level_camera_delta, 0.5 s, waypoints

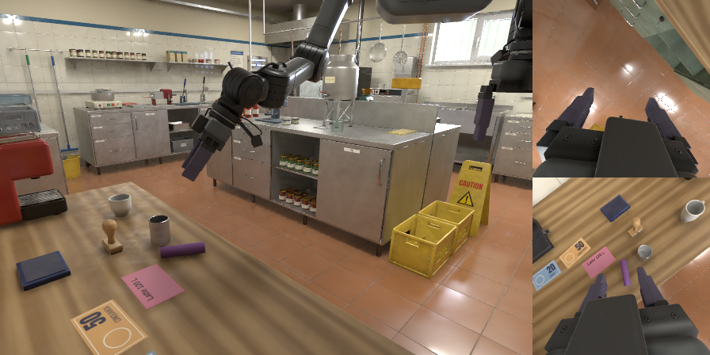R -164 186 653, -55 82 -14, -25 0 97, 56. L 432 89 540, 0 100 0, -96 0 29, 94. Base. Camera 392, 0 30 95, 100 -1 0

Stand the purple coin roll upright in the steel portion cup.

R502564501500500500500 L500563500 B500500500
